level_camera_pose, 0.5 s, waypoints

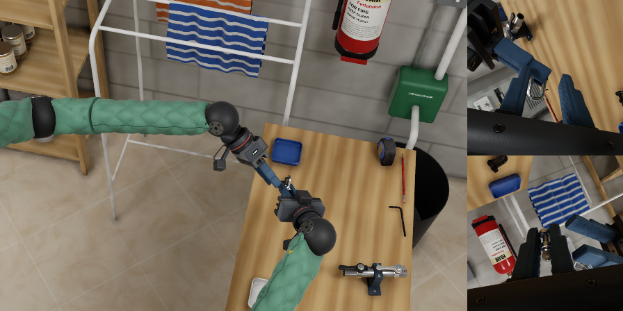R 225 1450 978, -24 40 88, -96 -25 -15, 12. L 186 1431 990, 65 64 -40, -29 70 65, 34. Camera 1619, 5 80 60, 100 -6 0
R556862495476540588404475485012 L547858498565564460471570565034

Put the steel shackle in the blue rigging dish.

R556863495475540588404475485000 L552856499565564460471570565034
